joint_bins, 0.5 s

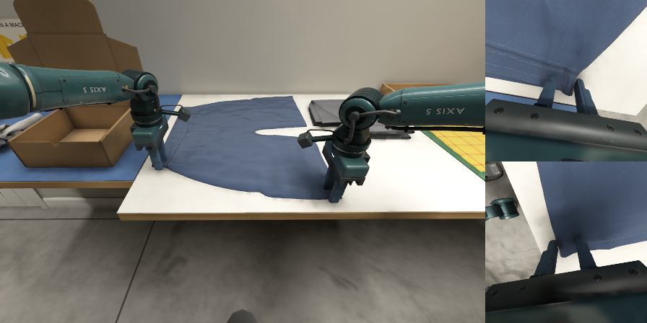R joints 114 40 -123 99 -74 71 -41, 480 -209 814, 1 0 -100, 100 2 1, 31. L joints 107 25 -125 62 -63 75 -62, 595 226 815, 0 1 -100, -100 0 0, 30. Torso joints 246. Base. Head 0 38. Camera 115 0 1186, 79 0 -61, 0 -100 0

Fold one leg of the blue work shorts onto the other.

128 128 128 127 129 129 128 37 128 128 128 128 128 128 128 56 128 128 128 128 128 128
